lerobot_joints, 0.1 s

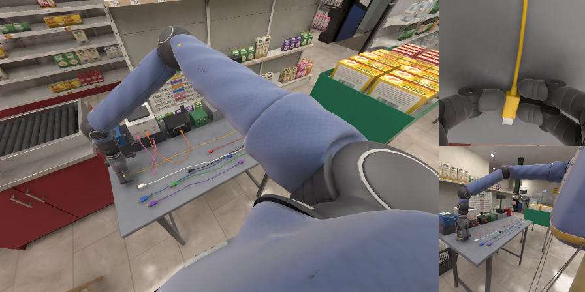R joints 94 7 -125 86 -51 6 -2, 770 94 3, 0 9 -100, -99 12 1, 12, tips 0 -18 159, 15 16 160, -15 16 161. Torso joints 853. Base. Head -36 50. Camera 121 -49 784, 52 -38 -77, -59 -81 0
{"j1.pos": 94.0, "j2.pos": 6.7, "j3.pos": -124.8, "j4.pos": 86.4, "j5.pos": -51.0, "j6.pos": 6.2, "j7.pos": -2.1, "grip.pos": 8, "thumb_x.pos": 0.0, "thumb_y.pos": -18.2, "thumb_z.pos": 159.1, "index_x.pos": 15.2, "index_y.pos": 16.0, "index_z.pos": 159.5, "middle_x.pos": -15.2, "middle_y.pos": 15.9, "middle_z.pos": 160.9, "t1.pos": 852.9, "forward.pos": 0.0, "left.pos": 0.0, "turn_left.pos": 0.0, "pan.pos": -36.1, "tilt.pos": 49.7}

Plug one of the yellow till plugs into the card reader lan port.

{"j1.pos": 93.9, "j2.pos": 6.8, "j3.pos": -124.9, "j4.pos": 86.4, "j5.pos": -50.9, "j6.pos": 6.1, "j7.pos": -2.2, "grip.pos": 8, "thumb_x.pos": 0.0, "thumb_y.pos": -20.7, "thumb_z.pos": 158.9, "index_x.pos": 15.2, "index_y.pos": 12.0, "index_z.pos": 159.5, "middle_x.pos": -15.2, "middle_y.pos": 17.1, "middle_z.pos": 159.5, "t1.pos": 852.8, "forward.pos": 0.0, "left.pos": 0.0, "turn_left.pos": 0.0, "pan.pos": -36.0, "tilt.pos": 49.7}
